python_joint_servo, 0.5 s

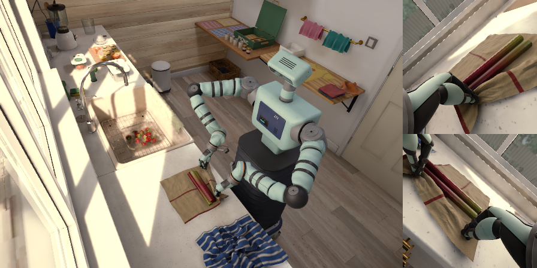R joints 80 48 -107 125 45 -80 145, 391 -95 923, 0 14 -99, 100 0 0, 0, tips 12 42 104, 19 40 105, 4 39 105. L joints 68 49 -89 120 50 -82 128, 424 89 932, 0 -14 -99, -100 0 0, 0, tips 11 -42 104, 19 -40 105, 4 -43 106. Torso joints 338. Base. Camera 966 701 2063, -41 -62 -67, -86 51 6
right.servo_j([1.396, 0.837, -1.865, 2.187, 0.793, -1.392, 2.527])
right.gripper.move(0.000)
right.move_thumb(0.012, 0.042, 0.104)
right.move_index(0.019, 0.040, 0.105)
right.move_middle(0.004, 0.039, 0.105)
left.servo_j([1.188, 0.856, -1.556, 2.089, 0.872, -1.423, 2.230])
left.gripper.move(0.000)
left.move_thumb(0.011, -0.042, 0.104)
left.move_index(0.019, -0.040, 0.105)
left.move_middle(0.004, -0.043, 0.106)
torso.move(0.338)
base.move(0.000, 0.000, 0.000)

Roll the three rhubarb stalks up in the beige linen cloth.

right.servo_j([1.404, 0.843, -1.860, 2.195, 0.805, -1.394, 2.523])
right.move_thumb(0.015, 0.061, 0.095)
right.move_index(0.015, 0.026, 0.098)
right.move_middle(0.004, 0.034, 0.101)
left.servo_j([1.181, 0.878, -1.575, 2.176, 0.864, -1.486, 2.299])
left.move_thumb(0.016, -0.062, 0.095)
left.move_index(0.016, -0.029, 0.100)
left.move_middle(0.004, -0.034, 0.101)
torso.move(0.339)
